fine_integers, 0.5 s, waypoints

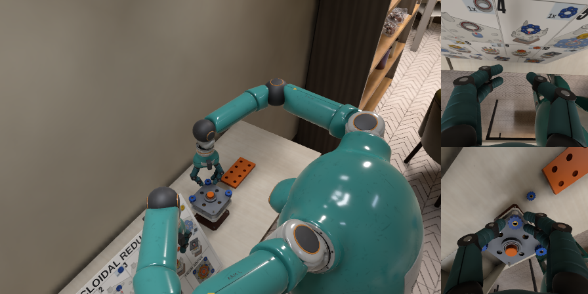R 457 -6 126, 0 0 -100, -58 -81 0, 30, tips 0 -24 146, 12 23 147, -12 23 147. L 313 322 218, -1 -1 -100, -1 -100 1, 39, tips 0 29 145, 12 -27 147, -12 -27 147. Base. Camera -83 642 1082, 43 -59 -69, -82 -58 -2
45690,-584,12560,-29885,9626,0,2957,0,-2391,14597,1152,2277,14688,-1151,2275,14660,31346,32188,21839,31360,-113,-118,3899,0,2896,14517,1152,-2726,14663,-1151,-2699,14655,0,0,0

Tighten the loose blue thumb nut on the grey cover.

45658,-570,12536,-30649,6842,26,2077,0,-1841,14597,1151,1727,14688,-1152,1825,14660,31344,32189,21821,31360,-113,-125,3905,0,2898,14511,1151,-2678,14656,-1152,-2644,14644,-10,20,1
